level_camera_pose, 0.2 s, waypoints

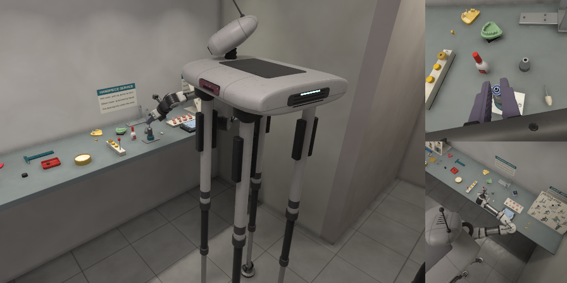R -363 624 1488, -68 67 30, 41 1 91, 14. Base. Camera 1595, 0 45 89, 100 -1 0
R409656622432567530541501591014 B500500500

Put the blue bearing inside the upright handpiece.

R409661622434569530542501591000
